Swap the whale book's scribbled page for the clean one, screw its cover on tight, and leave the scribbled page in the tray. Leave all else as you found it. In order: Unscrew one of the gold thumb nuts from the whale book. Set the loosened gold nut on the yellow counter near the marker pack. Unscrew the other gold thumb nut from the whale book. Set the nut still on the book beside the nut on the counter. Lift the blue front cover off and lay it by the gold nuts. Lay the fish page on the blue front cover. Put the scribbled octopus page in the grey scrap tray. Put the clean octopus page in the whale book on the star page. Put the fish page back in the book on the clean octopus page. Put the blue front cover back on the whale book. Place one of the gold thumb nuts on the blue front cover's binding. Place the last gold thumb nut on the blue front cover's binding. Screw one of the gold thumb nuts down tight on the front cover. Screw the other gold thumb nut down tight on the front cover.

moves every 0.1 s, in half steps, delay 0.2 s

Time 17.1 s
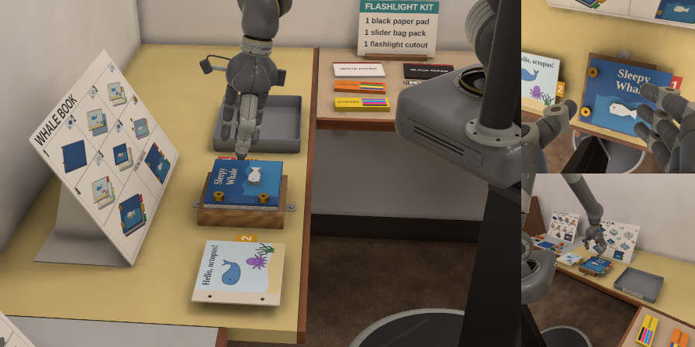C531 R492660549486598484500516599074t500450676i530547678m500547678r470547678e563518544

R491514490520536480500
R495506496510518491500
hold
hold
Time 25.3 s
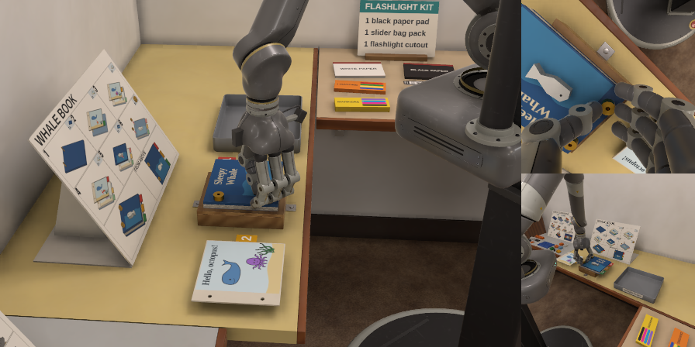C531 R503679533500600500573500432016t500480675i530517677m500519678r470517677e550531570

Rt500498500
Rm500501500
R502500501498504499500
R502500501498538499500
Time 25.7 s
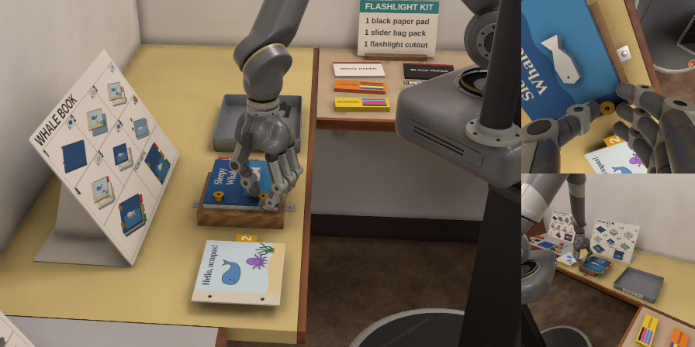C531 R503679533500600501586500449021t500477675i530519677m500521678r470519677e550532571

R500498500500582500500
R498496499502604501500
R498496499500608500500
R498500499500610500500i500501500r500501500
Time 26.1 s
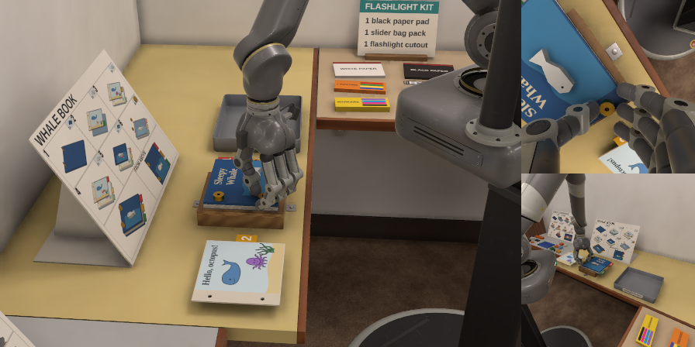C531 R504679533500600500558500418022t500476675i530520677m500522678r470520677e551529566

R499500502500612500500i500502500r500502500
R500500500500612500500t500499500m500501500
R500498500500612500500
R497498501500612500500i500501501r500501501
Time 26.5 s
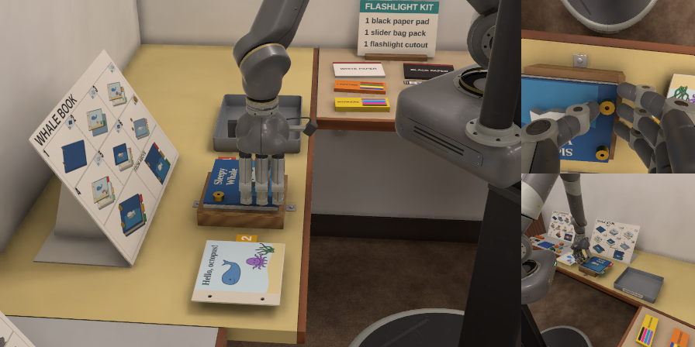C531 R503679533500600500486500401022t500477675i530520677m500522678r470520677e551528560

R499500502500612500500
R500500500500612500500
R500500500500612500500
R499500502500612500500
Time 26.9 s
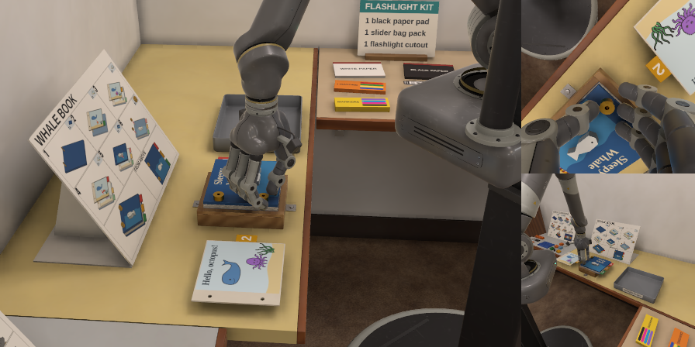C531 R503679533500600500415500447023t500476676i530522678m500522678r470522678e552526552

R501500503500614500500
R502500501500612500500
R502500501500612500500
R502500501502612501500
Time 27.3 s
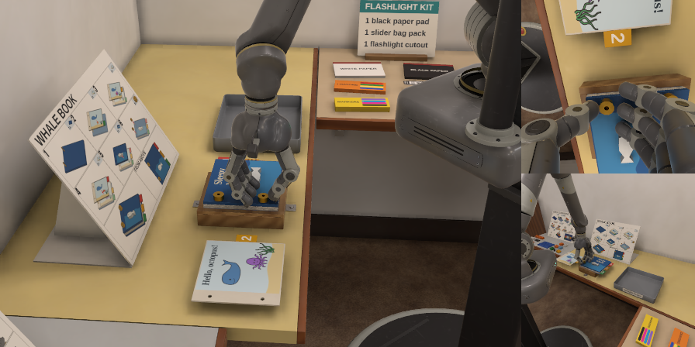C531 R503679533500600500405500532023t500476676i530522678m500523678r470522678e553525543

R502500501502612501500
R502500501500612500500
R502500501500612500500
R502500501500612500500
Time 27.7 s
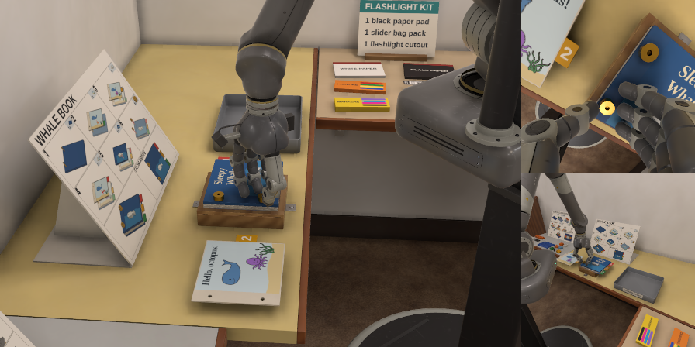C531 R503679533500600500475500597023t500476676i530522678m500523678r470522678e555525532

R503500499500612500500
R501500498500612500500
R501502498500612500500i500499500r500499500
R503504499501612498500t500504500i500495500m500496500r500495500
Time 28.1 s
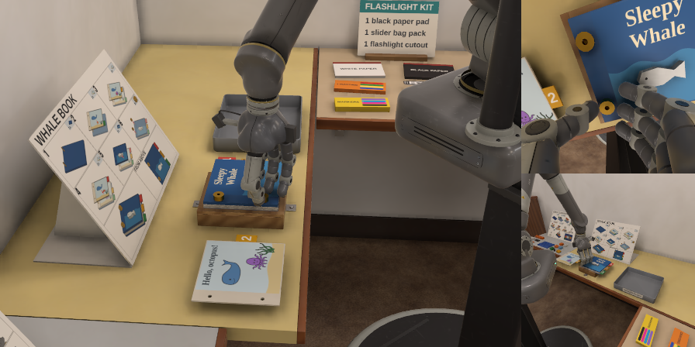C531 R504679534500600500550500587023t500476676i530522678m500523678r470522678e556526525

R502502501503612499500
R500500500502582501500
R500500500500534500500t500501499i500500499m500501500r500500499
Rt500504498i500499499m500500499r500499499
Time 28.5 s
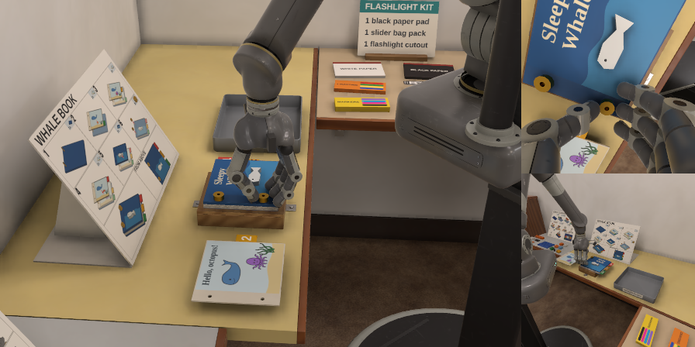C531 R504679533500600500600500510019t500478676i530518678m500520678r470518678e557530512

Rt500507497i500498499m500498499r500498499
Ri500497499
R502500501500468500500t500504499i500498500
R502500501500422500500t500502500m500498500
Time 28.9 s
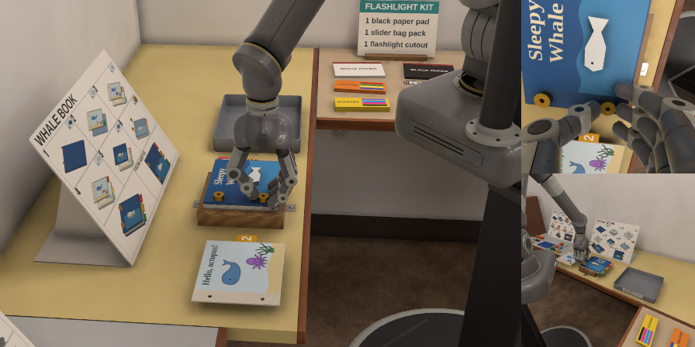C531 R503679533500600500600500502018t500479675i530517677m500520677r470517677e557530512

R502500501500394500500
R502500501500386500500t500504499
R500500500500386500500t500505498m500497499
R500500500498388499500t500506498i500499499r500498499
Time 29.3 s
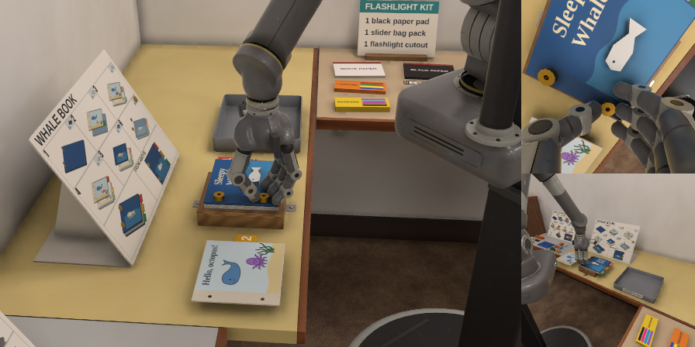C531 R503679534500600500587500550017t500479675i530516677m500520678r470516677e556528518

R502500501498388499500
R499500502500388500500i500498500m500496499r500498500
R499500502500386500500t500502500i500501501m500498500r500500501
R499500502500386500500r500501501
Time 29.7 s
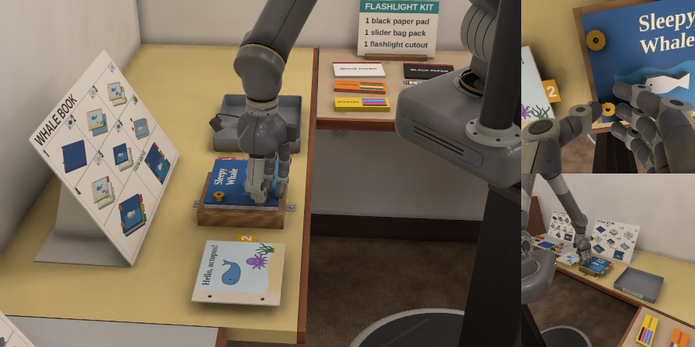C531 R503679533500600500516500599015t500480675i530515677m500519678r470515677e555526528

R499500502500388500500i500501500
R499502502500388500500
R499502502500388500500t500504499i500499500
R499502502500388500500
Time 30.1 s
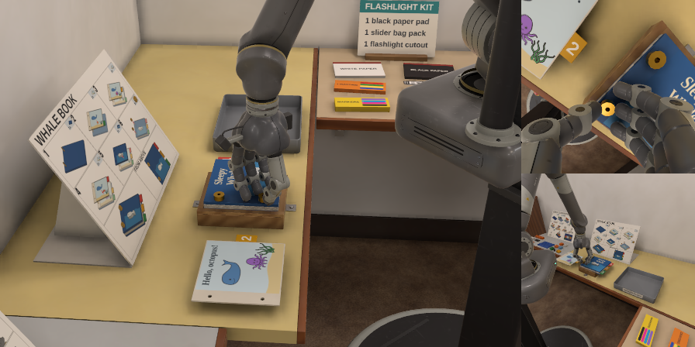C531 R503679533500600500434500575016t500479675i530515677m500519678r470515677e554525537

R497502501500388500500m500498499r500499500
R497502501501388498500
R497502501501388498500
R498502499498386499500
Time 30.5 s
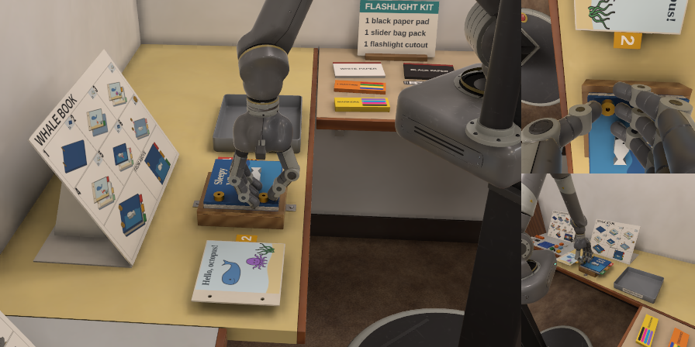C531 R503679533500600500401500487016t500480675i530514677m500519678r470515677e552526548

R498502499498386499500
R498502499500386500500
R498502499500388500500
R500502500498388499500
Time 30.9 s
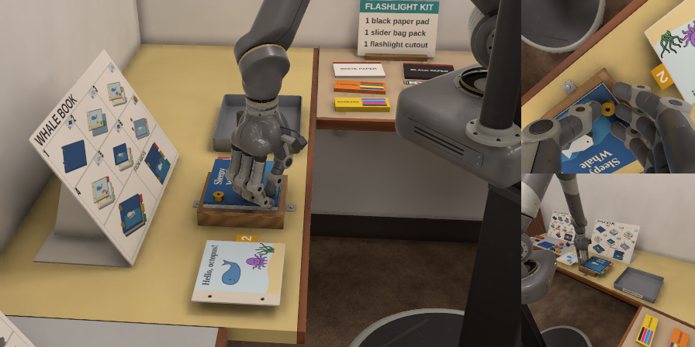C531 R503679533500600500438500421016t500480675i530514677m500519678r470514677e552527555

R501502498498388499500
R501502498500390500500t500503499
R501502498500392500500t500502500m500499500
R501502498498394499500t500499500m500499500
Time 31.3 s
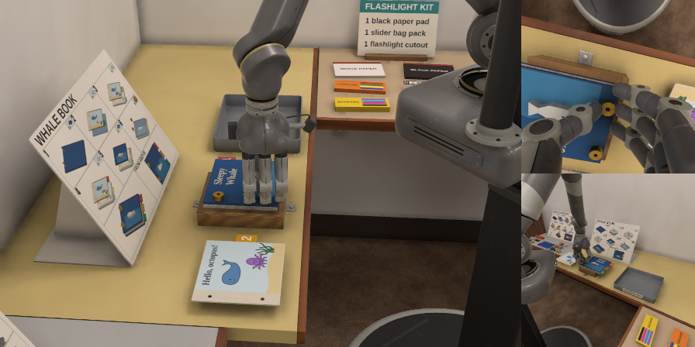C531 R503679533500600500531500405016t500480675i530514677m500519678r470514677e551530566

R503502499498416499500t500499500i500502500m500502500r500502500
R501502498500458500500t500497500i500503500m500503500r500503500
R501502498500488500500t500497500i500504500m500504500r500504500
Rm500502500
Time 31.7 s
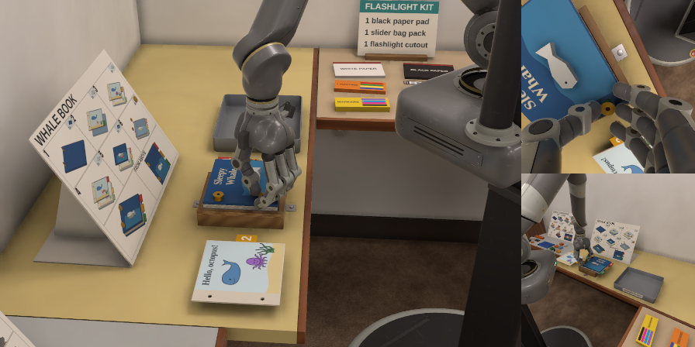C531 R503679533500600500583500444018t500479676i530514677m500520678r470514677e550532572

Rm500499500
R502500501500522500500m500499500
R500498500500566500500
R499496497500598500500
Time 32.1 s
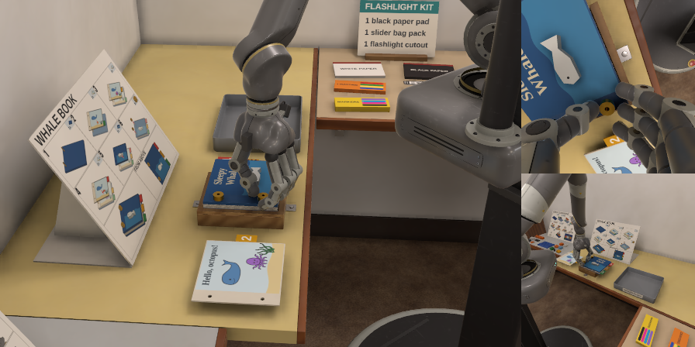C531 R503679533500600500586500449023t500476676i530518677m500523678r470518677e550532572

R498496499500608500500
R500498500500608500500
R500500500500610500500t500501500i500503500r500503500e504486456
R500498500500612500500i500504500r500504500
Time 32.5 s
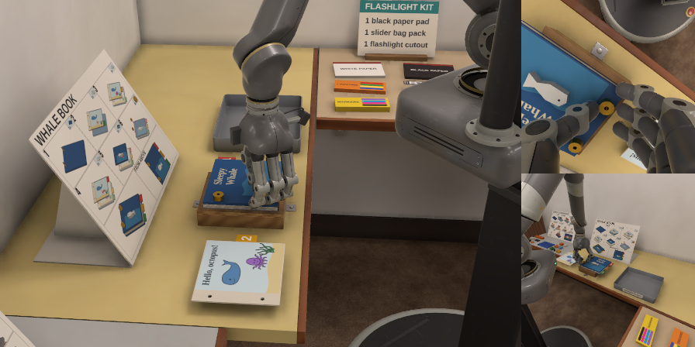C531 R503679533500600500537500407023t500476676i530518677m500522678r470518677e551530566

R498498499500612500500t500500501
R499500502500612500500t500499500m500501500
R499500502500612500500
R499500502500614500500r500501501
